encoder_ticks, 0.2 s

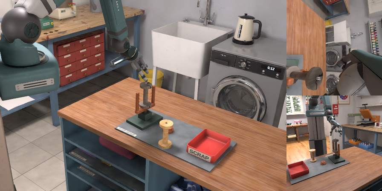R joints -20 51 112 -32 -48, 608 181 252, 46 -31 -83, 56 83 0, 51, tips 15 2 124, 15 92 125, 6 43 74. Torso joints 958. Camera -129 -1059 867, 45 77 -45, 87 -49 3
1823,2634,3323,1684,1501,51,15,2,124,15,92,125,6,43,74,958

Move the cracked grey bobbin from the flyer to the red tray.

1822,2662,3309,1671,1502,50,16,3,124,15,92,125,6,43,74,958
